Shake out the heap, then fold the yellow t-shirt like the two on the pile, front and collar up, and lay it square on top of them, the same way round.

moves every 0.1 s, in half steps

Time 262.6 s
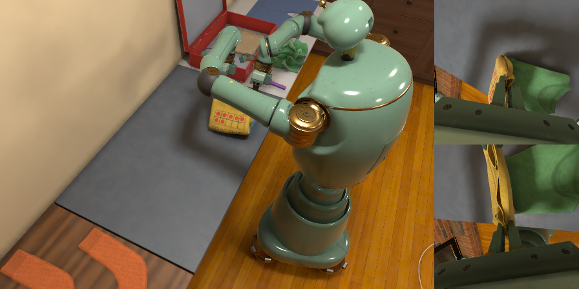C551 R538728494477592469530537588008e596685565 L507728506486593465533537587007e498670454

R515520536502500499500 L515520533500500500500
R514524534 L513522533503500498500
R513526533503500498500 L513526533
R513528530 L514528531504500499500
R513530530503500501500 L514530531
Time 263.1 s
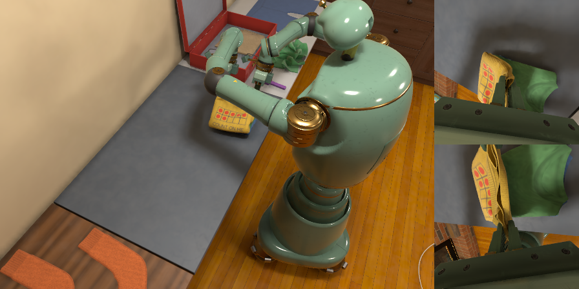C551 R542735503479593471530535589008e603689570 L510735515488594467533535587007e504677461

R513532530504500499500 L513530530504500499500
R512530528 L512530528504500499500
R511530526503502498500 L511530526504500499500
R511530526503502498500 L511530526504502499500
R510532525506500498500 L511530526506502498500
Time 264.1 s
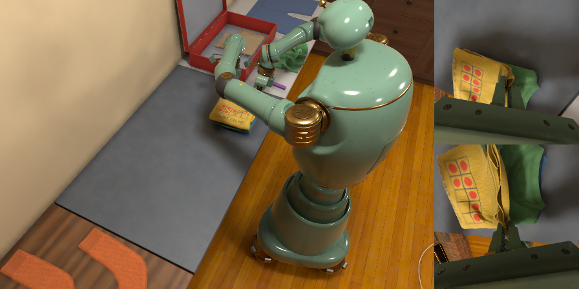C551 R546748513480595476531529590008e612695573 L515748525489595472534530589007e513688469

hold
hold
hold
R503504505 L503504505
R506508513 L505508511
R509510516 L507510514
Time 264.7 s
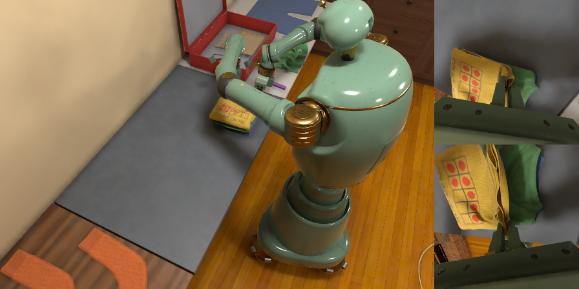C551 R547749515480595476532529590008e613696573 L515749527489595472534530589007e514689470

R506510513 L509510513
R506512508 L507512510
R506514508 L504514509
R504514509 L504514509503500501500
R503514508 L503514508
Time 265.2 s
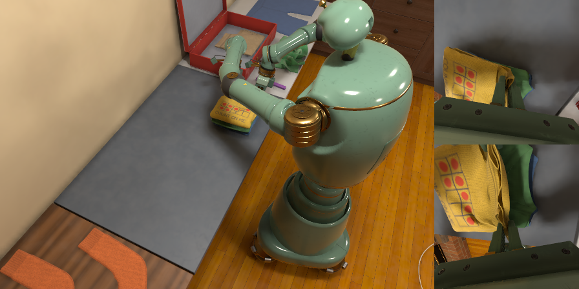C551 R548752518480595476531529590008e616698574 L516752530489596473534529589007e518691473

R502510503
L501504502
hold
hold
R501498504504500499507 L502500503503500498510
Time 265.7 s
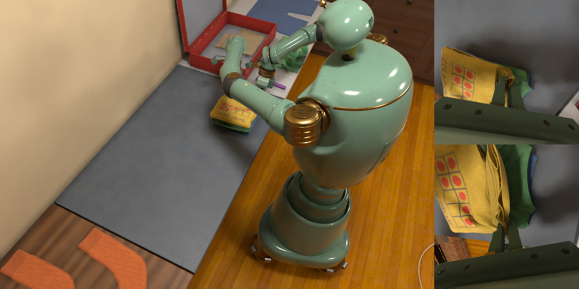C551 R548753518480595476532529590009e617699574 L516753530489596473534529589011e519691474

R503494508508500497521 L505496507508500497522
R504494509511502495500 L504496509511500495500
R504494509512502497513 L504494509514500495513
R505496511512502497500 L504496509514500495500
R506498513514500495514 L506496513512500497514
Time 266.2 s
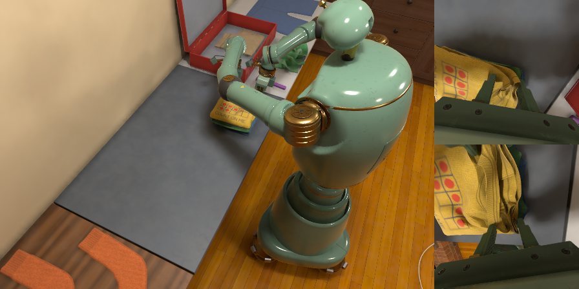C551 R549752521483598486534519592056e615695574 L518752533493598483535518592056e515692471

R505498514513500494500 L506498515511500495500
R506498515511502495513 L506498515511500495513
R509498516512502497500 L506498515514500495500
R507498514512502497500 L509498516512500497500
R504498509 L507498510508500497500
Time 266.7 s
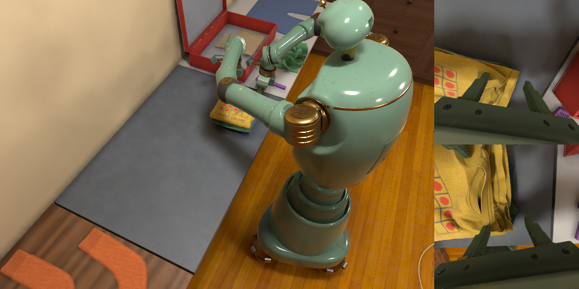C551 R551752525487599497535507593070e612691574 L519752537497600493536508593070e514693469

R502498503503500498500
hold
hold
hold
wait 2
R496500501501500502500 L503500498
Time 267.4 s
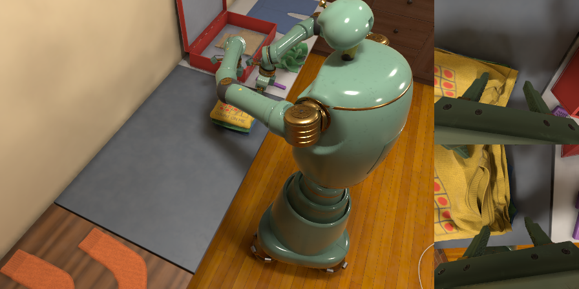C551 R551752526488599498535506593070e612691574 L519752537497600494536507593070e514693469

R489500502502500503496 L506502498502500499496
R488500501503500505500e495510496 L507502500
R489500502505500504496 L506502501502500499496
R495502506 L505500504
R497502509500500500495 L506500508502500499495
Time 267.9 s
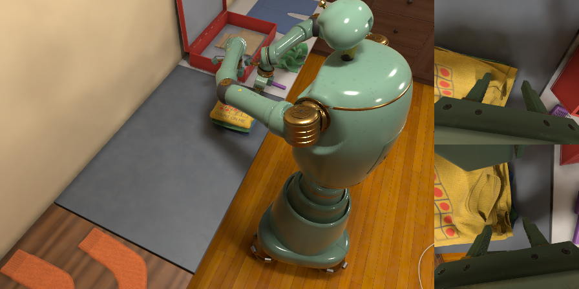C551 R548752527485599500535505594057e611692573 L521753538498600495536505593057e514694469

R502502513500502500500 L508500512
R502500518500502500496 L510500515503500501496
R505500521502500499500 L511500519
R507500524502500499496 L512500521500500500496
R509500528 L511500524500500500500
